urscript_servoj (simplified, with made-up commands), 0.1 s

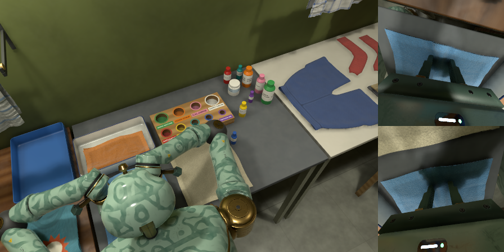R joints 112 22 -70 131 -131 136 152, 411 -67 16, 0 0 -100, -100 6 0, 35. L joints 112 30 -69 133 -130 134 140, 427 97 15, 0 -1 -100, 100 -6 0, 38. Torso joints 56. Base. Camera -32 -17 967, 56 -24 -80, -44 -90 -4
right: servoj([1.9570, 0.3878, -1.2147, 2.2897, -2.2900, 2.3726, 2.6524])
right: rq_move(174)
left: servoj([1.9565, 0.5215, -1.2060, 2.3129, -2.2639, 2.3366, 2.4473])
left: rq_move(166)
set_torso([0.056])
set_base([0.000, 0.000, 0.0000])

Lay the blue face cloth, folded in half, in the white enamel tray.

right: servoj([1.9570, 0.3885, -1.2156, 2.2879, -2.2901, 2.3716, 2.6505])
right: rq_move(181)
left: servoj([1.9520, 0.5230, -1.2103, 2.3130, -2.2682, 2.3325, 2.4469])
left: rq_move(173)
set_base([0.000, 0.000, 0.0001])
